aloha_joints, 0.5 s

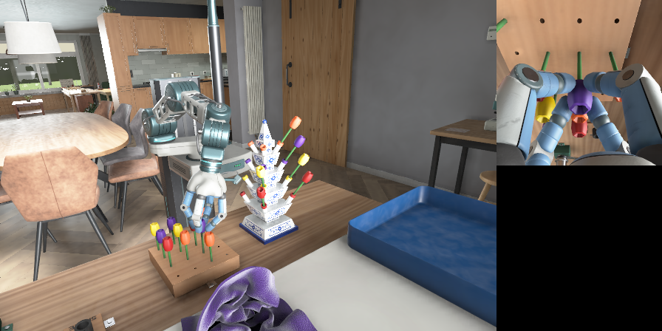R joints 116 -118 57 57 35 62 17, 493 -239 875, 0 -27 -96, 70 -68 19, 21, tips 0 -19 156, 20 0 157, 0 20 157, -19 0 157. Torso joints 585. Base. Camera 1204 -551 1306, -78 53 -32, 58 82 -5
[2.022, -2.068, 1.003, 0.996, 0.607, 1.077, 0.290, 0.13, 0.000, -0.019, 0.156, 0.020, 0.000, 0.157, 0.000, 0.020, 0.157, -0.019, 0.000, 0.157, 0.585, 0.000, 0.000, 0.000]

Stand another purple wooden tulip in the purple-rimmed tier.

[1.662, -1.793, 0.775, 1.042, 0.798, 1.342, 0.084, 0.04, 0.000, -0.004, 0.148, -0.006, 0.000, 0.141, 0.000, -0.005, 0.142, 0.007, 0.000, 0.141, 0.585, 0.000, 0.000, 0.000]
